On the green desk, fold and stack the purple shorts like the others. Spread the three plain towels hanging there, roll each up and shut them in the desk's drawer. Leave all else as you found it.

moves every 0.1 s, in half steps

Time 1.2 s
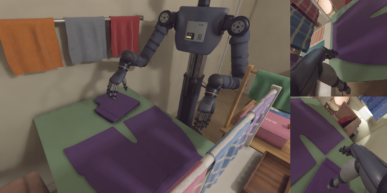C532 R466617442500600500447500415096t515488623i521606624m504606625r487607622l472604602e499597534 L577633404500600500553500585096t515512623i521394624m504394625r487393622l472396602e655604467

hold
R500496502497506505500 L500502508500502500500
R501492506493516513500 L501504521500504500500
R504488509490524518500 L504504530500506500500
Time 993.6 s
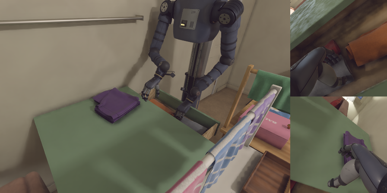C532 R516637465500600493419496442088t515495624i521599625m504598625r487599622l473598606e521589563 L572686479497599511579495562050t515486624i521421625m503420625r487420622l473418609e648583509

L503474497
L503464495r501500500
L504458491
L505456487
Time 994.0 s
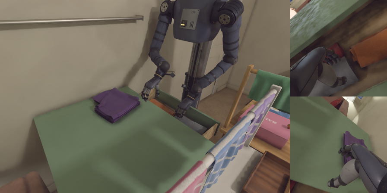C532 R516637465500600493419496442088t515495624i521599625m504598625r487599622l473598606e521589563 L573678478497599512579495562050t515486624i521421625m504420625r488420622l473418609e653581509

L504472493
hold
hold
hold
R498492500e490496498 L513474489498498502500t500498500i500501500m500501500r500502500l500502500
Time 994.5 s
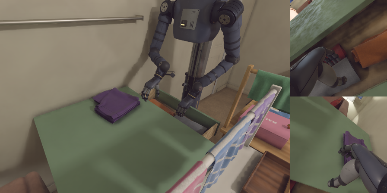C532 R516637465500600493419496442088t515495624i521599625m504598625r487599622l473598606e521589563 L573675477497599512579495562050t515486624i521421625m504420625r488420622l473418609e655580508

R497484497500500502500 L524450475t500493500i500504500m500502500r500505500l500505500
R495480495 L529448470497498503500t500499500i500501500
R495482495498500502500 L529456472495498503500t500495500i500503500m500502500r500505500l500505500
R495482495 L528466478495496503500t500497500i500503500m500503500l500502500
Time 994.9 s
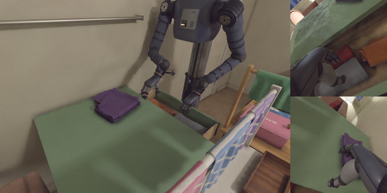C532 R515633464499600493419495442088t515495624i521599625m504598625r487599622l473598606e519588562 L579665471495599509578498563044t515482625i521423625m504422625r488425622l473424609e664575506

R493480496 L527476482495496503500t500496500i500505500m500505500r500505500l500504500
R493480494500500502500 L537486492495498503500t500496500i500505500m500505500r500505500l500504500
R493482494 L552492506493500505500t500495500i500505500m500508500r500505500l500504500
R494480492498500502500 L569496520492500508500t500495500i500505500m500505500r500505500l500504500
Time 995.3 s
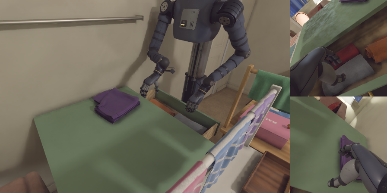C532 R513629463498600492419494442088t515495624i521599625m504598625r487599622l473598606e518588561 L588661469492600504576503564032t515477625i521429625m504429625r488431622l473428609e671569509

R492478492497500503500 L579498532492500508500t500492500i500505500m500508500r500505500l500505500
R491480494 L573498539492500506500t500495500i500505500r500505500l500505500
R491484494498500502500 L561500539492500506500t500495500i500505500m500505500r500505500l500505500
R491486494498500502500 L548502533492500508500t500496500i500505500m500505500l500505500
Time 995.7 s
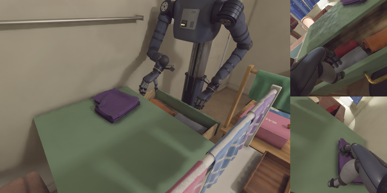C532 R511624461496599490419491442088t515495624i521599625m504598625r487599622l473598606e517587560 L603660477486599499576512564019t515470625i521436626m504437625r488438622l473434609e675558520

R493486494500500502500 L537506527492500508500t500498500i500501500m500501500r500503500l500504500
R495488495500500502500 L529512525492500508500t500493498i500504499m500502499
R495488495 L526516522492500508500t500498500i500501500m500501500l500502500
R495490495 L522520519492500508500t500495498i500503499m500502499
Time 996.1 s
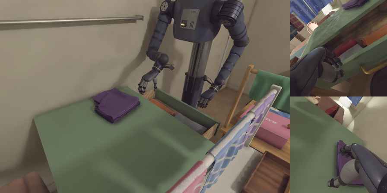C532 R510622460495599490419490442088t515495624i521599625m504598625r487599622l473598606e517587558 L610663482479598492575521563010t515464624i521440625m504440625r488440622l473438609e672555528

R495492497500500502500 L517520516494500509500t500501500i500502500m500502500
L508512508t500497500m500501500
R500498500 Lt500493498i500503499m500501500
L500502498500498500500t500501501i500500501
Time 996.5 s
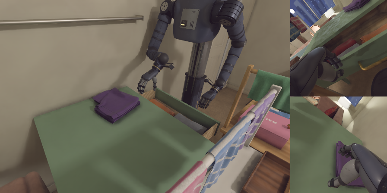C532 R509621459494599490419489442088t515495624i521599625m504598625r487599622l473598606e516587558 L612665484475596489574526562005t515461623i521442625m504441625r488441622l473439609e670556529

hold
Li500499501m500500501
R500502500
R500510500e494508501 L500508500e494510507
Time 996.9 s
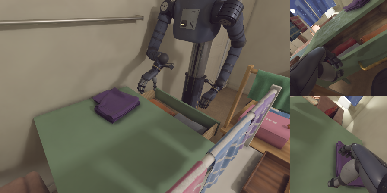C532 R509621459494599489419489442088t515495624i521599625m504598625r487599622l473598606e516587558 L612665484475596489573526563008t515464624i521441626m504441626r488441622l473439609e669557529

R500524500e494524501 L500524500e494526507
R500540500e498538502 L500540500e498540500
R500550500e502542502 L500550500e497548497
R500548500e502542502 L500550500e497548497
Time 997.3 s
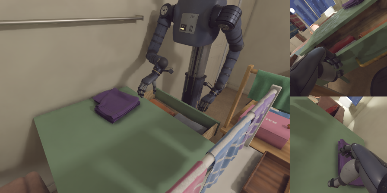C532 R509629459494599489419489442088t515495624i521599625m504598625r487599622l473598606e516594558 L612674484475596489574526563008t515464624i521442626m504441626r488441622l473439609e668565530

R500544500e500540500 L500544500e498544500
R500540500e500540500 L500540500e500540500
R500534500e500540500 L500534500e502536500
R500522500e498536500 L498522500e507526504
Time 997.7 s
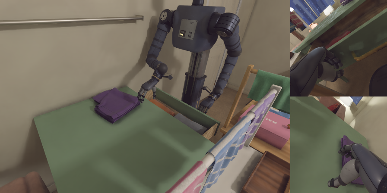C532 R509638459494599489419489442088t515495624i521599625m504598625r487599622l473598606e516603558 L612683484475596489573526563008t515464624i521442626m504441626r488441622l473439609e668574530

hold
hold
hold
L500502500
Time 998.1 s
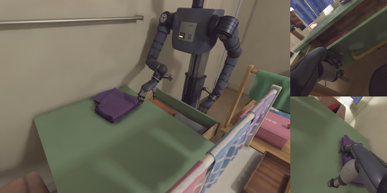C532 R509639459494599489419489442088t515495624i521599625m504598625r487599622l473598606e516605558 L612684484475596489574526563008t515464624i521442626m504441626r488441622l473439609e669575530

R500502500
L498502500498500502500
L495502495495502503500
L490502491495502505500
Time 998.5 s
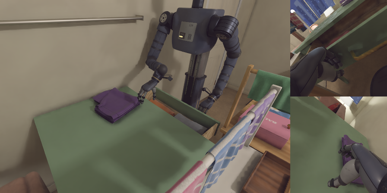C532 R509639459494599489419489442088t515495624i521599625m504598625r487599622l473598606e516605558 L611684483474596487574528561007t515464624i521442626m504442626r488441622l473439609e668576530

L488504491495500505500
L482504488495500505500e496514491
L479504485495502505500m499497500
L477504483495502505500
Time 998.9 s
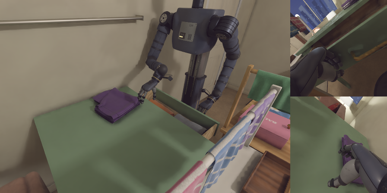C532 R509639459494599489419489442088t515495624i521599625m504598625r487599622l473598606e516605558 L609685481470594483572534560006t515464625i521442626m504445624r488441622l473439609e667579529

L475502482497500505500m499496501
L474502480497500505500m500495501
L472502479494500507500m500494502
L470502477494500507500
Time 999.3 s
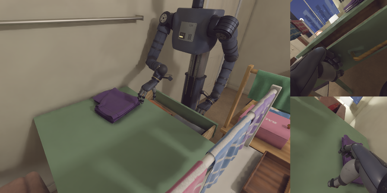C532 R509639459494599489419489442088t515495624i521599625m504598625r487599622l473598606e516605558 L604685477465591479570540559007t515464625i521442626m504444625r488441622l473439609e664582528

L467502476494502507500m500494502
L465502475494502507500m500494501
L464500477494500507500m500494501e495520478
L465500475495500505500m500494501e498520475
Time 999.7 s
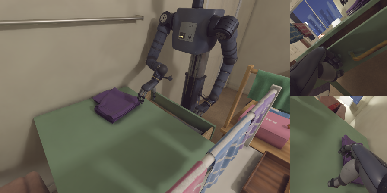C532 R509639459494599489419489442088t515495624i521599625m504598625r487599622l473598606e516605558 L598686473460588475568547557008t515464625i521442626m504442625r488441622l473439609e662586525

L465500475495502505500e490520479
L463500475494502507500
L463500475494502507500
L463500475494502507500
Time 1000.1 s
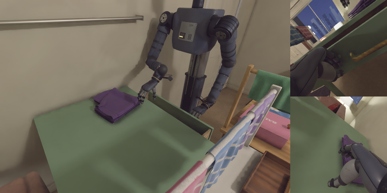C532 R509639459494599489419489442088t515495624i521599625m504598625r487599622l473598606e516605558 L591686468455585472565553555008t515464625i521442626m504441625r488441622l473439609e659591521

L465500475492502506500
L466502478493502505500
L468500478494500507500
L468500478494500507500
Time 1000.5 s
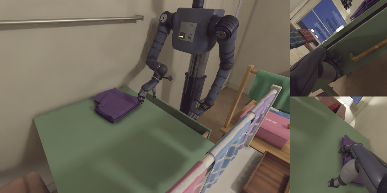C532 R509639459494599489419489442088t515495624i521599625m504598625r487599622l473598606e516605558 L585687463451581468562558552007t515464625i521442626m504443624r488441622l473439609e655595518

L468500480495502505500m501494503
L470502481494502507500m501493503
L471502481494502507500
L470500481495502505500m500493503
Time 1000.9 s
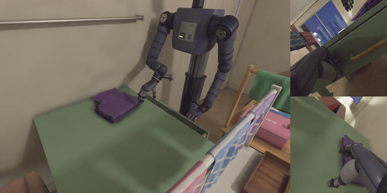C532 R509639459494599489419489442088t515495624i521599625m504598625r487599622l473598606e516605558 L580687459447577465560563549007t515464625i521442626m505443625r488441622l473439609e651598515

L470500481495500505500
L471500481494500507500m500492503
L471500481494502507500
L471500481494502507500m500492503
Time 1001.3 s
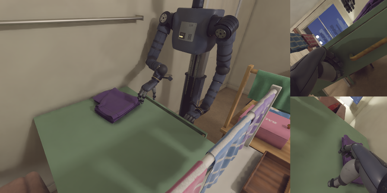C532 R509639459494599489419489442088t515495624i521599625m504598625r487599622l473598606e516605558 L575687456443573462556568547007t515464625i521442626m504442625r488441622l473439609e647602512

L471500481494500507500
L471502481495500505500
L471500481495502505500m499492502
L473500482494502507500
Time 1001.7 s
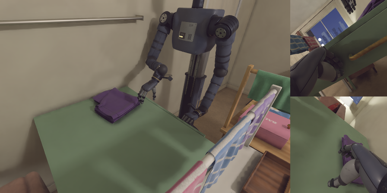C532 R509639459494599489419489442088t515495624i521599625m504598625r487599622l473598606e516605558 L570687452440569459553572544008t515464625i521442626m504442626r488441622l473439609e642604508

L473500482494500507500
L473500482495500505500
L473500482495502505500
L475500482494502507500
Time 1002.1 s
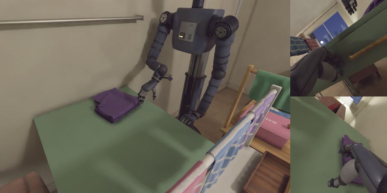C532 R509639459494599489419489442088t515495624i521599625m504598625r487599622l473598606e516605558 L566688449437564456550577541008t515464625i521442626m504442625r488441622l473439609e637607504

L475500482494500507500
L475500482494500507500
L475500482494502507500
L479500485495502505500
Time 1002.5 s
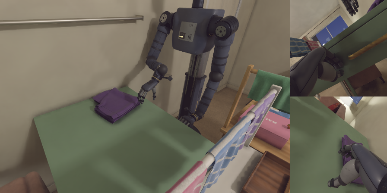C532 R509639459494599489419489442088t515495624i521599625m504598625r487599622l473598606e516605558 L562688446434559454545581538008t515464625i521442626m504442625r488441622l473439609e631609498

L484498490m500493502
hold
hold
L489500493
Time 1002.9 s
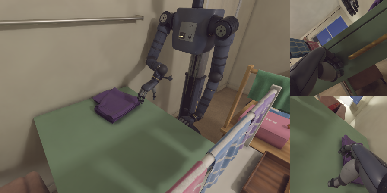C532 R509639459494599489419489442088t515495624i521599625m504598625r487599622l473598606e516605558 L561688445434558453545581537008t515464625i521442626m504441625r488441622l473439609e630610497

L484500490
L482500488m501493502
L482500488498500502500
L484500490
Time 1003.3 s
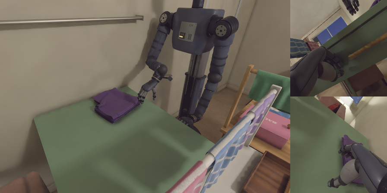C532 R509639459494599490419489442088t515495624i521599625m504598625r487599622l473598606e516605558 L559688443433557452544582537008t515464625i521442626m504440626r488441622l473439609e627610495

L485500493m500494502
L485500493500502500500
L485500493m500495501
L487498493
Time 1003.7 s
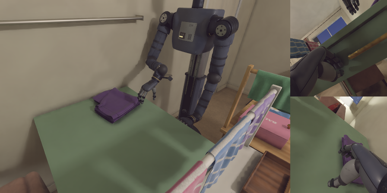C532 R509639459494599489419489442088t515495624i521599625m504598625r487599622l473598606e516605558 L557688442433557452544582537008t515464625i521442626m504440625r488441622l473439609e626611494

L487498493m500496501
L489500493
hold
L491500496
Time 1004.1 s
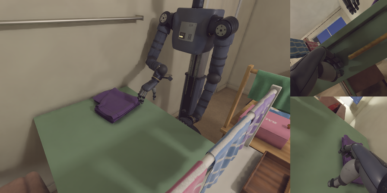C532 R509639459494599489419489442088t515495624i521599625m504598625r487599622l473598606e516605558 L557688442433557453544582536008t515464625i521442626m504441625r488441622l473439609e625611493

Lm499496502
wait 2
L493500494
L491500494m500497502
L490500491
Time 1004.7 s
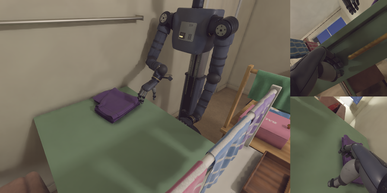C532 R509639459494599489419489442088t515495624i521599625m504598625r487599622l473598606e516605558 L556688441433557452544582536008t515464625i521442626m504442626r488441622l473439609e625611493

L490500491
hold
Lm500495502
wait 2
R498500498 L500502500503502497500
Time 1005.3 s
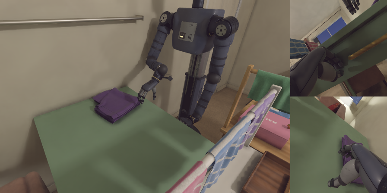C532 R509639459494599489419489442088t515495624i521599625m504598625r487599622l473598606e516605558 L556688441433557452544582536007t515464625i521441626m504442626r488441622l473439609e625611493

L508500508505502495500m500494502
R498498498 L517498514505500495500m500496501
R502496500 L522498519503500495500m500500499
R502496500 L524498520503500497500m500503499
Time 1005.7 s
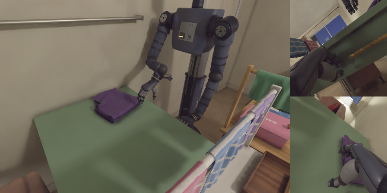C532 R509639459494599489419489442088t515495624i521599625m504598625r487599622l473598606e516605558 L560688444435561454547579538009t515464625i521441626m504438627r488441622l473439609e630610498

R502496500 L523496517503500497500m500504499
R500496498 L519496515503500495500m500503499
Rt500499500m500501500r500501500l499502499 L519496515505500495500t500504500i500497500m500498499r500497500l500496500
R500498500 L519494515505500497500t500505500i500496500m500496500r500496500
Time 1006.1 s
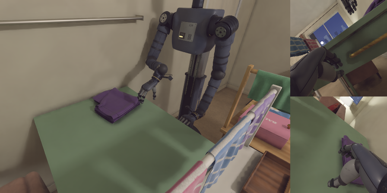C532 R509638459494599490419489442089t515495624i521599625m504599625r487600622l473598606e516605557 L565687448437564457550576541011t515466625i521440626m504440625r488439622l473437609e636608503

R502496500t500498500i500501500 L520494513503500495500t500503500i500497500m500497500r500497500
R502496498m500501500 L520492513503500495500t500506500i500494500m500494500r500494500l500494500
R500496498i500502500m500502500r500501500l500503499 L520488513505500495500t500503500i500497500m500497500r500497500l500497500
R500496498 L518486512505500495500t500508500i500492500m500492500r500492500l500492500
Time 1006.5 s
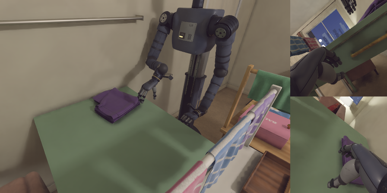C532 R510637458494599490419489442092t515493624i521601625m504600625r487600622l472599605e516605557 L569685451440569459553573544022t515472625i521435626m504434625r488434622l473432609e642605507

R500496498t500499500i500501500r500502500l500503499 L518486512503500495500t500503500i500497500m500498500r500498500l500498500
R502496498 L518484512503500495500t500509500i500491500m500491500r500492500l500491500
R502494498t500498500i500501500m500502500r500502500 L516484510506500493500t500502500i500498500m500498500r500498500l500498500
L514484509506500493500t500510500i500491500m500490500r500491500l500491500
